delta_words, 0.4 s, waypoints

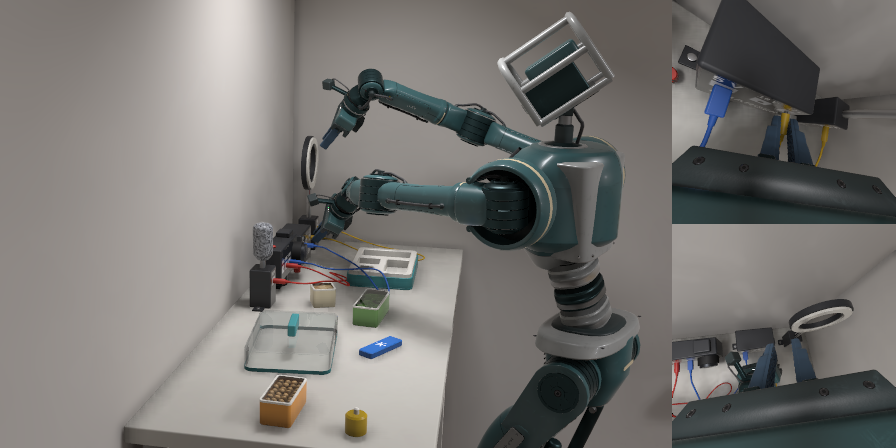R -17 336 2202, -51 74 44, 18 -41 90, 22. L -36 598 2229, -47 71 53, 13 -54 83, 11. Base. Camera 666, 1 25 97, 100 -2 0

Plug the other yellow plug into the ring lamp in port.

R left 2 down 1 away 1 tipaway 0 L left 10 up 1 away 2 tipleft 1 close 10
